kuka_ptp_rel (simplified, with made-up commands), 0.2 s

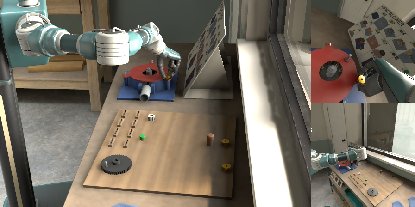R joints 100 49 -109 113 64 -50 51, 541 -78 76, -2 1 -100, 90 43 -1, 18, tips 15 30 124, 24 62 125, 6 63 125, -10 42 56, -22 42 51. Torso joints 608. Base. Camera 152 -1812 906, 17 86 -47, 98 -21 -3

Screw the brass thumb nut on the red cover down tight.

PTP_REL {A1 -1.31, A2 -4.33, A3 1.89, A4 1.71, A5 -7.00, A6 -14.93, A7 23.52}
GRIP(2.9)
